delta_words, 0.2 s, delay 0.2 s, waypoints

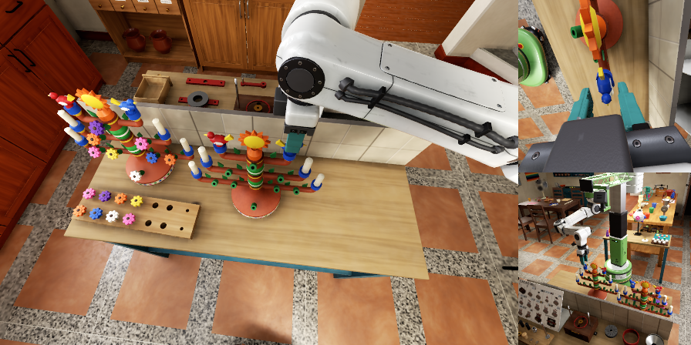R 71 369 268, 0 100 0, 12 0 99, 38. Base. Head 20 63. Camera 721, 0 89 45, 100 0 0

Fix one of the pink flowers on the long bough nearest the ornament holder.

R left 30 up 30 near 30 cw 8 E502497
